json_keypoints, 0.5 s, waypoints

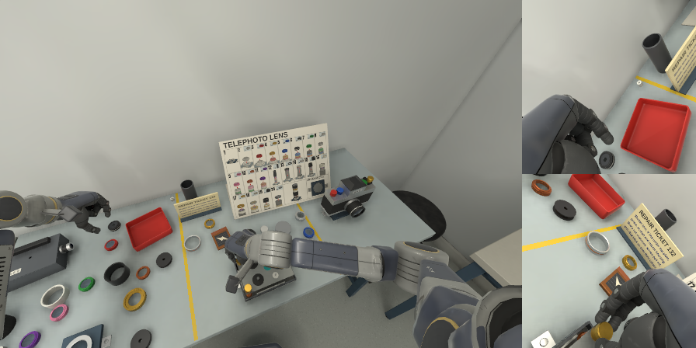R 381 27 73, 0 0 -100, 75 66 0, 11, tips 12 33 124, 24 59 125, 6 60 125, -10 43 56, -22 41 51. L 482 398 193, 0 0 -100, -99 17 0, 21, tips 15 -22 125, 15 -72 126, 6 -44 74, -10 -40 66, -21 -39 60. Base. Camera 114 -8 702, 70 -8 -71, -11 -99 0
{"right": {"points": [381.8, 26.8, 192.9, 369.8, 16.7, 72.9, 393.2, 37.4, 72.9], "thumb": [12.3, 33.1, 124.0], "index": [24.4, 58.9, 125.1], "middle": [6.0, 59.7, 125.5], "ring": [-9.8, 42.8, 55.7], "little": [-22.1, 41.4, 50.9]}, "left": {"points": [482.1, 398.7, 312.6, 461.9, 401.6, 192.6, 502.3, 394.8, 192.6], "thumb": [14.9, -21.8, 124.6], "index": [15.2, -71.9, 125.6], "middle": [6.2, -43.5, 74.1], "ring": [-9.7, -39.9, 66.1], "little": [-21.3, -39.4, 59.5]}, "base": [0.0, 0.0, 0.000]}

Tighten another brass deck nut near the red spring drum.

{"right": {"points": [382.3, 27.3, 193.1, 372.6, 23.5, 73.1, 391.6, 30.8, 73.0], "thumb": [21.0, 70.0, 105.7], "index": [20.4, 41.5, 117.0], "middle": [4.6, 40.8, 115.5], "ring": [-9.9, 42.9, 55.7], "little": [-21.5, 41.6, 51.5]}, "left": {"points": [482.5, 398.4, 312.5, 462.2, 401.4, 192.5, 502.8, 394.5, 192.5], "thumb": [14.9, -22.2, 124.4], "index": [15.0, -72.0, 125.5], "middle": [5.9, -43.4, 73.7], "ring": [-9.8, -39.8, 66.1], "little": [-21.1, -39.4, 59.6]}, "base": [-0.1, 0.4, 0.000]}
